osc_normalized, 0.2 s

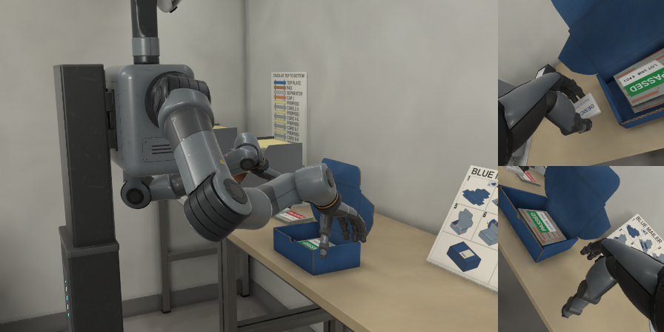R 452 -219 914, 9 3 -100, 91 41 9, 96, tips 17 -16 120, 29 109 122, 6 110 123, -18 110 119. L 482 160 921, -1 1 -100, -99 -14 1, 45, tips 16 -18 123, 26 -79 125, 6 -80 125, -16 -80 121. Base. Camera -259 -1274 1344, 40 90 -18, 91 -41 -2

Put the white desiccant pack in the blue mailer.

[0.000, 0.000, 0.000, 0.000, 0.000, 0.000, -1.00, 0.000, 0.000, 0.000, 0.000, 0.000, 0.000, 0.000, 0.000, 0.000, 0.000, 0.000, 0.000, 0.019, -0.282, 0.009, -0.010, -0.010, -0.094, 0.37, 0.000, 0.000, 0.000, 0.000, 0.000, 0.000, 0.000, 0.000, 0.000, 0.000, 0.000, 0.000, 0.000, 0.000, 0.000]
